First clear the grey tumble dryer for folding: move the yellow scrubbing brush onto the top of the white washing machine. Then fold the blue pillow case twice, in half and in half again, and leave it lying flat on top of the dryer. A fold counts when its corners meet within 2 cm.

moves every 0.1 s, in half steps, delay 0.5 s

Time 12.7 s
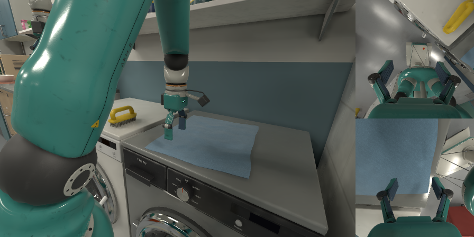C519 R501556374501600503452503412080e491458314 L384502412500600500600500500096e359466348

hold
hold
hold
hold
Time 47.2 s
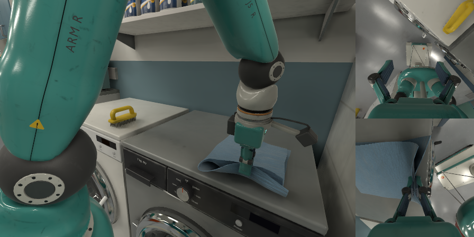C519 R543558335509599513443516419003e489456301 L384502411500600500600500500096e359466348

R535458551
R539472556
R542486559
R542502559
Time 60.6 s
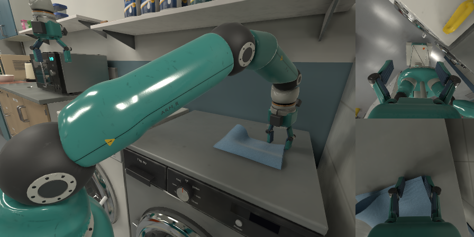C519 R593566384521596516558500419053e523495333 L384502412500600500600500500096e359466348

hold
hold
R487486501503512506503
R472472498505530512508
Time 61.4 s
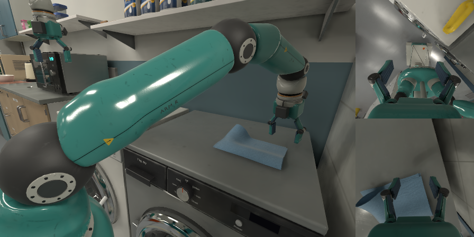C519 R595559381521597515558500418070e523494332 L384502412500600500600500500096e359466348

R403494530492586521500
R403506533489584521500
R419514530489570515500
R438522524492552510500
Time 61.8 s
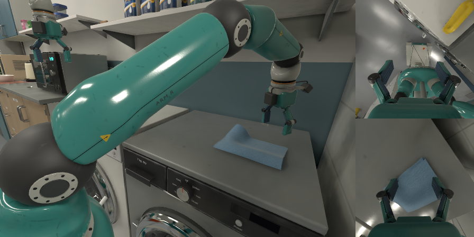C519 R583550382513598514518511402081e519487331 L384502412500600500600500500096e359466348

R461534516497528505500
R477544510500510503500
R487546506
R490544507
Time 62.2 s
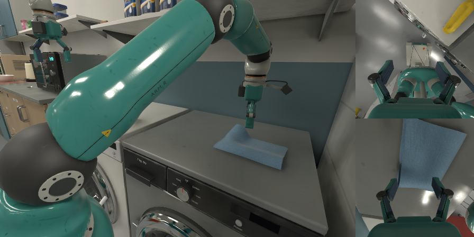C519 R562549389503600503456504410081e513481334 L384502412500600500600500500096e359466348

R491538505
R493530504
R494526503
R496522501
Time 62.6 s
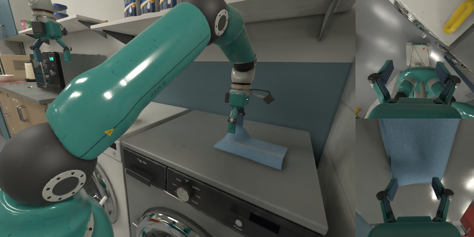C519 R554558392500600500440500420081e511481337 L384502412500600500600500500096e359466348

R497514500
hold
R500500500
hold
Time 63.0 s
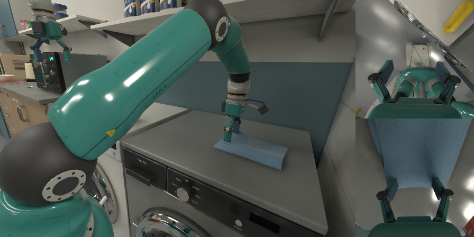C519 R553566393500600500441500420081e512483339 L384502412500600500600500500096e359466348

R500498500
R500486500
R500470500
R502452496
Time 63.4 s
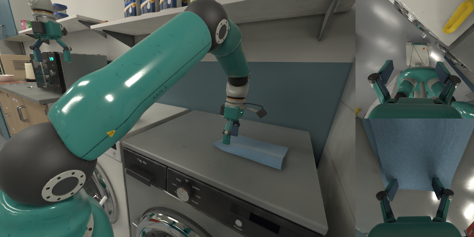C519 R552569393500600500441500419081e512484339 L384502411500600500600500500096e359465348

R505436490504500499508
R511424482506500497500
R517416477506498495513
R518416475506498495500
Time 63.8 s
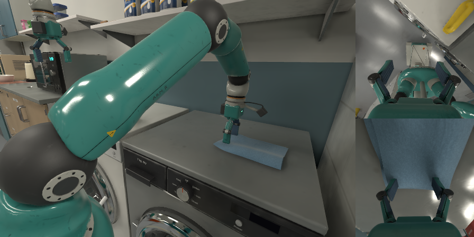C519 R552567394500600500441500419081e512484339 L384502412500600500600500500096e359466348

R514424477506498497500
R512440481506498497500
R511460488
R503480495
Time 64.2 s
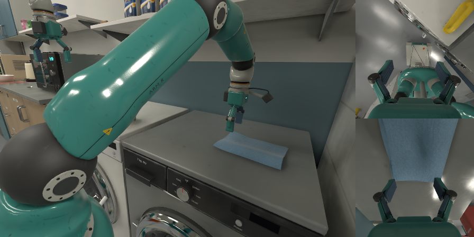C519 R554553391502600503441503419091e510479335 L384502412500600500600500500096e359466348

R501492499
hold
hold
hold
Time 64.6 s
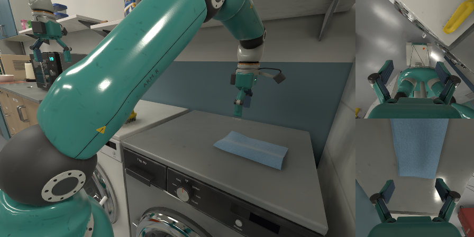C519 R557538387505600507442509419094e507473329 L384502412500600500600500500096e359466348

hold
hold
hold
hold
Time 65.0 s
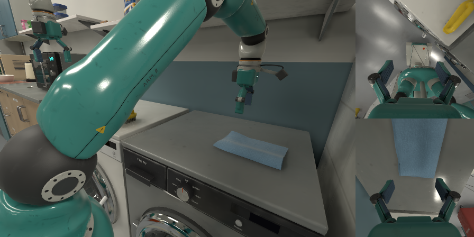C519 R557537386505600507442509419094e507473329 L384502412500600500600500500096e359466348

hold
hold
hold
hold
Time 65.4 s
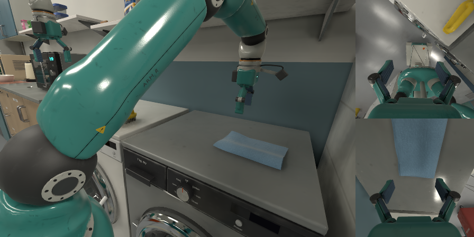C519 R557537386505600507442509419094e507473329 L384502412500600500600500500096e359466348

hold
hold
hold
hold
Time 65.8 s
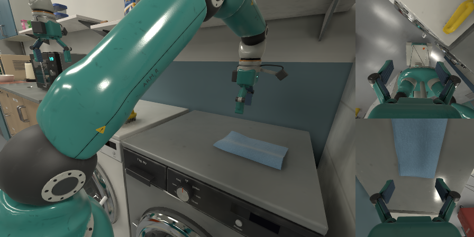C519 R557537386505600507442509419094e507473329 L384502412500600500600500500096e359466348

done
